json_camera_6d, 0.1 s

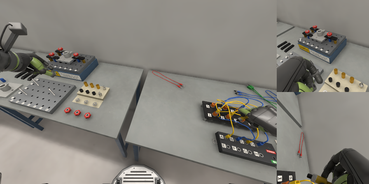R 454 105 457, 23 6 97, -60 -78 18, 2, tips 18 34 107, 18 57 108, 6 45 62, -10 43 56, -22 42 51. L -360 -86 456, 36 37 86, 64 57 -51, 11, tips 17 -28 106, 17 -65 108, 6 -43 74, -10 -40 66, -21 -39 59. Base. Head 0 48. Camera 620, 0 -67 -74
{"right": {"position": [0.454, 0.105, 0.457], "rotation": [-0.766, 0.626, 0.142, -0.601, -0.777, 0.185], "gripper": 0.002, "thumb": [0.018, 0.034, 0.107], "index": [0.018, 0.057, 0.108], "middle": [0.006, 0.045, 0.062], "ring": [-0.010, 0.043, 0.056], "little": [-0.022, 0.042, 0.051]}, "left": {"position": [-0.360, -0.086, 0.456], "rotation": [0.677, -0.735, 0.038, 0.644, 0.567, -0.513], "gripper": 0.011, "thumb": [0.017, -0.028, 0.106], "index": [0.017, -0.065, 0.108], "middle": [0.006, -0.043, 0.074], "ring": [-0.010, -0.040, 0.066], "little": [-0.021, -0.039, 0.059]}, "base": [0.000, 0.000, 0.000], "head": [0.000, 0.839]}

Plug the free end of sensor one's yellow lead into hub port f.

{"right": {"position": [0.466, 0.125, 0.451], "rotation": [-0.659, 0.717, 0.225, -0.689, -0.697, 0.201], "gripper": 0.001, "thumb": [0.019, 0.041, 0.103], "index": [0.019, 0.050, 0.105], "middle": [0.006, 0.045, 0.062], "ring": [-0.010, 0.043, 0.056], "little": [-0.021, 0.042, 0.051]}, "left": {"position": [-0.360, -0.086, 0.456], "rotation": [0.677, -0.735, 0.039, 0.644, 0.567, -0.513], "gripper": 0.011, "thumb": [0.018, -0.028, 0.106], "index": [0.017, -0.065, 0.107], "middle": [0.006, -0.043, 0.074], "ring": [-0.010, -0.040, 0.066], "little": [-0.021, -0.039, 0.059]}, "base": [0.000, 0.000, 0.000], "head": [-0.001, 0.837]}
